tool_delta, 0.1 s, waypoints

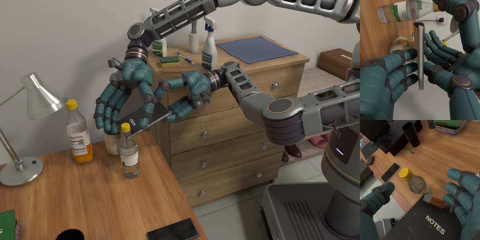R -194 576 832, -12 61 -78, -86 33 39, 129, tips 0 -80 232, 37 77 234, 0 77 234, -37 77 234. L -102 599 978, -89 21 -41, -24 -97 1, 6, tips 0 17 231, 37 -18 234, 0 -17 234, -37 -17 234. Camera 767, 0 56 83, 100 1 0

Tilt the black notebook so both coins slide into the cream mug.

R500500500500501500501t500500500i500500500m500500500r500500500 L500500500499500500494t500481492i500514494m500516493r500510496
